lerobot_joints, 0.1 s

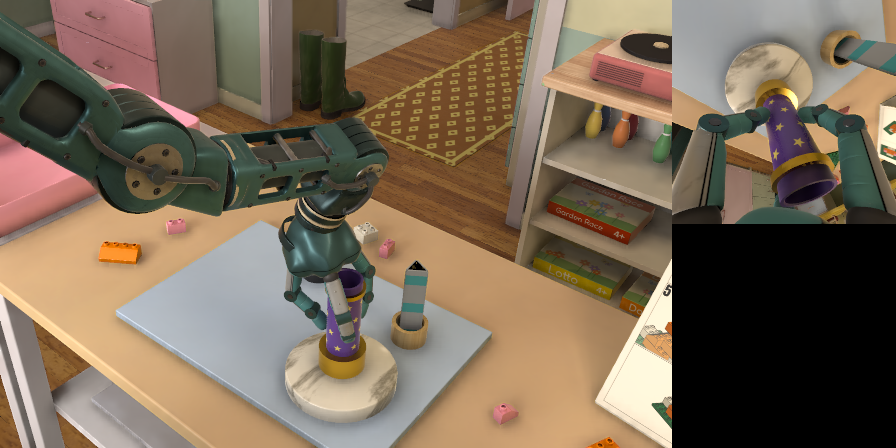R joints 35 35 44 18 -93 55, 451 -271 880, -1 -29 -96, -1 -96 29, 38, tips 0 -27 151, 23 13 152, -24 14 152. Torso joints 819. Camera -255 -464 1519, 80 23 -56, 30 -95 3
{"j1.pos": 35.0, "j2.pos": 35.3, "j3.pos": 43.7, "j4.pos": 18.5, "j5.pos": -93.3, "j6.pos": 54.7, "grip.pos": 26, "thumb_x.pos": 0.0, "thumb_y.pos": -27.2, "thumb_z.pos": 151.4, "index_x.pos": 23.4, "index_y.pos": 13.5, "index_z.pos": 151.6, "middle_x.pos": -24.4, "middle_y.pos": 14.1, "middle_z.pos": 151.7, "t1.pos": 818.6}

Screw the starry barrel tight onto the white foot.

{"j1.pos": 35.1, "j2.pos": 34.9, "j3.pos": 44.2, "j4.pos": 22.6, "j5.pos": -83.5, "j6.pos": 79.8, "grip.pos": 16, "thumb_x.pos": 0.0, "thumb_y.pos": -11.6, "thumb_z.pos": 145.3, "index_x.pos": 2.3, "index_y.pos": 3.5, "index_z.pos": 141.5, "middle_x.pos": -3.9, "middle_y.pos": 2.0, "middle_z.pos": 141.5, "t1.pos": 818.6}
